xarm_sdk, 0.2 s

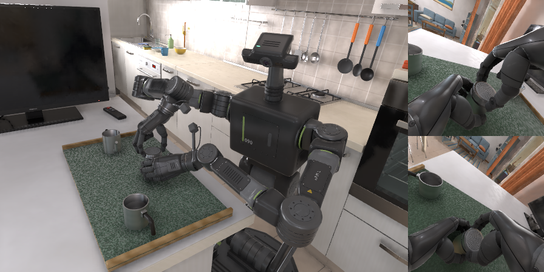R 432 -203 106, -1 2 -100, 93 -37 -2, 51, tips 13 10 124, 24 76 125, 7 78 125, -10 43 56, -22 42 51. L 429 -204 57, -13 -87 -47, -99 15 0, 52, tips 14 -12 124, 21 -79 126, 4 -81 125, -12 -79 122, -27 -87 110. Base. Camera 895 447 561, -66 -60 -45, -69 72 6
right.set_servo_cartesian([432.1, -202.6, 105.7, -178.8, -1.0, 68.4])
right.set_gripper_position(454)
right.move_thumb(12.6, 10.3, 124.4)
right.move_index(23.9, 75.6, 125.3)
right.move_middle(7.1, 77.6, 125.1)
right.move_ring(-10.0, 43.4, 55.8)
right.move_little(-21.8, 41.6, 50.6)
left.set_servo_cartesian([429.0, -204.5, 57.2, -179.8, -62.1, -99.0])
left.set_gripper_position(462)
left.move_thumb(14.4, -12.4, 124.3)
left.move_index(20.8, -78.7, 125.5)
left.move_middle(3.9, -80.5, 125.4)
left.move_ring(-12.4, -78.7, 121.5)
left.move_little(-27.5, -87.4, 109.8)
base.move(0.0, 0.0, 0.0)

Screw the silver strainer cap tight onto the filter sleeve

right.set_servo_cartesian([432.4, -204.6, 104.6, -178.6, 0.0, 42.4])
right.set_gripper_position(322)
right.move_thumb(18.3, 48.4, 115.4)
right.move_index(21.7, 56.9, 121.3)
right.move_middle(6.3, 59.1, 119.9)
right.move_ring(-10.2, 43.7, 55.6)
right.move_little(-21.4, 41.6, 50.6)
left.set_servo_cartesian([429.3, -204.4, 56.8, -179.9, -62.1, -98.8])
left.set_gripper_position(330)
left.move_thumb(14.3, -49.5, 115.3)
left.move_index(20.2, -58.2, 121.7)
left.move_middle(4.1, -69.0, 123.1)
left.move_ring(-12.6, -72.6, 120.9)
left.move_little(-27.6, -88.5, 109.8)
base.move(0.0, -0.1, 0.0)
